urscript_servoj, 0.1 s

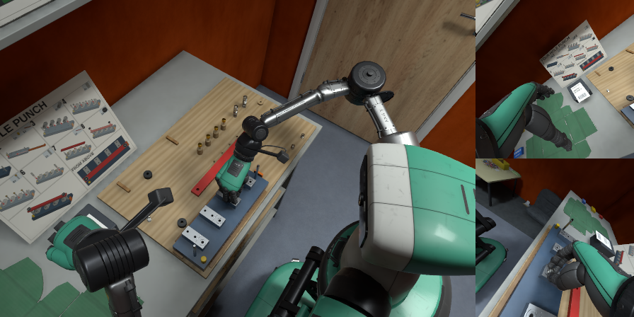R joints 118 44 -111 110 125 -48 -38, 429 -28 926, -6 1 -100, 1 100 1, 4, tips 15 37 124, 24 58 126, 6 53 126, -10 41 59, -21 41 53. L joints 104 60 -41 96 75 -111 26, 491 338 1221, 0 0 -100, -100 0 0, 96, tips 15 12 123, 21 -106 124, 4 -106 125, -13 -107 122, -28 -104 102. Torso joints 206. Base. Camera 228 393 1813, 25 -50 -83, -83 -55 8
servoj([2.0651, 0.7725, -1.9428, 1.9193, 2.1903, -0.8362, -0.6711]) # right
rq_move(245) # right
set_thumb([0.015, 0.037, 0.124]) # right
set_index([0.024, 0.058, 0.126]) # right
set_middle([0.006, 0.053, 0.126]) # right
set_ring([-0.010, 0.041, 0.059]) # right
set_little([-0.021, 0.041, 0.053]) # right
servoj([1.8143, 1.0478, -0.7133, 1.6710, 1.3163, -1.9297, 0.4561]) # left
rq_move(0) # left
set_thumb([0.015, 0.012, 0.123]) # left
set_index([0.021, -0.106, 0.124]) # left
set_middle([0.004, -0.106, 0.125]) # left
set_ring([-0.013, -0.107, 0.122]) # left
set_little([-0.028, -0.104, 0.102]) # left
set_torso([0.206])
set_base([0.000, 0.000, 0.0000])

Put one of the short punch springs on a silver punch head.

servoj([2.1076, 0.7876, -1.9871, 1.9786, 2.1344, -0.7663, -0.6498]) # right
rq_move(255) # right
set_thumb([0.015, 0.043, 0.123]) # right
set_index([0.023, 0.054, 0.125]) # right
set_middle([0.006, 0.050, 0.125]) # right
servoj([1.8111, 1.0489, -0.7139, 1.6725, 1.3162, -1.9273, 0.4566]) # left
set_base([0.000, 0.000, 0.0001])
